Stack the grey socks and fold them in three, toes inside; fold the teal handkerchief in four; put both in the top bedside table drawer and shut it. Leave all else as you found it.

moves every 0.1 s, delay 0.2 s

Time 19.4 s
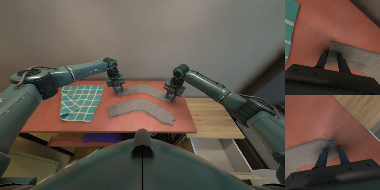C547 R542620348495600504578506438028e594570289 L457619365505600502595494531029e414549303 E500547

R494505505 L508504502
R496505503500500500493 L506504502500500499493
R496505503 L505504502
R497505502499500500495 L503505501499500500495
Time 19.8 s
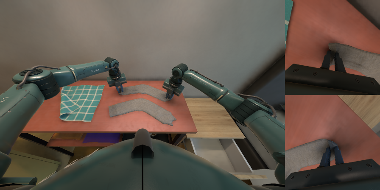C547 R540619349494600505578507438014e592570290 L459618365506600502595493531014e416549303 E500547

R497505503 L504505501
R498505502
R499503501 L502503500
R499499501499500499500 L502499500500500501500
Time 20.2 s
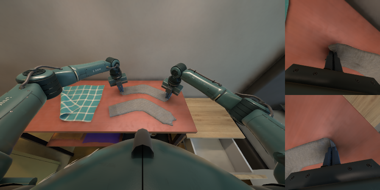C547 R539619351494600505578508438002e591570291 L461618366507600502595493531003e417549303 E500547

R499485501499500498500 L502485501500500502500
R498468501498500498500 L502468501499500503500
R498454501498500498500e497477512 L501454501499500503500
R499451501498500497500 L502450500498500503500
